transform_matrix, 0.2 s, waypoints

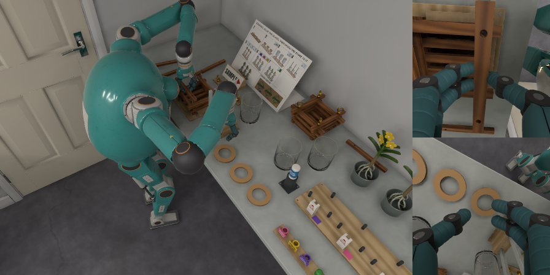R 305 -313 206, -1 -1 -100, -70 71 0, 25, tips 0 -22 146, 12 21 147, -12 20 146. L 255 74 129, 2 1 -100, -96 -26 -3, 12, tips 0 15 144, 12 -14 146, -12 -14 146. Base. Camera -2 -1051 1178, 19 60 -78, 96 -29 1
right matrix: -0.713 -0.701 -0.006 0.305 -0.701 0.713 -0.010 -0.313 0.011 -0.003 -1.000 0.206; gripper: 0.025; thumb: 0.000 -0.022 0.146; index: 0.012 0.021 0.147; middle: -0.012 0.020 0.146
left matrix: 0.264 -0.964 0.023 0.255 -0.964 -0.264 0.013 0.074 -0.007 -0.026 -1.000 0.129; gripper: 0.012; thumb: 0.000 0.015 0.144; index: 0.012 -0.014 0.146; middle: -0.012 -0.014 0.146
base: 0.000 0.000 0.000

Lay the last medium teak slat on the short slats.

right matrix: -0.718 -0.696 0.006 0.305 -0.696 0.718 -0.010 -0.312 0.003 -0.012 -1.000 0.206; thumb: 0.000 -0.021 0.146; middle: -0.012 0.021 0.146
left matrix: 0.264 -0.964 0.023 0.255 -0.964 -0.264 0.013 0.074 -0.007 -0.026 -1.000 0.121; gripper: 0.001; thumb: 0.000 -0.009 0.131; index: 0.012 0.007 0.136; middle: -0.012 0.007 0.136
